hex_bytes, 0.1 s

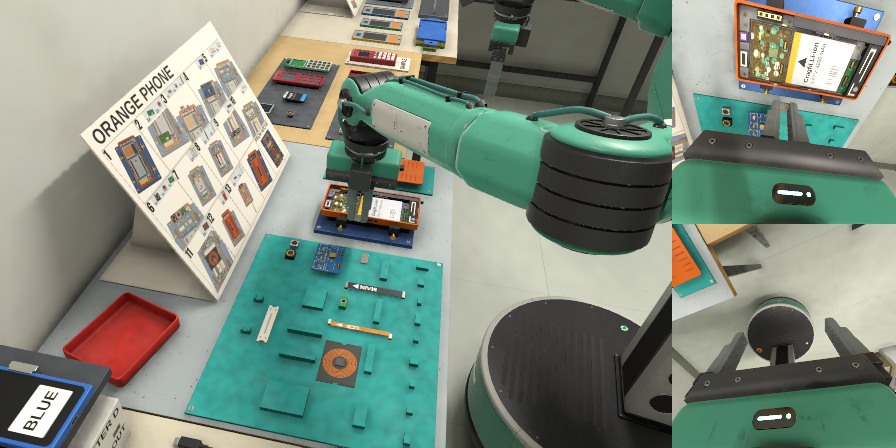R 353 447 1027, 0 100 0, 34 0 94, 110. L 68 546 683, -1 100 0, 98 1 -19, 11. Base. Camera 1406, 4 64 77, 100 -6 0

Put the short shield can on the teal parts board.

8008008008008008000006F0853806800800800FFF800800800
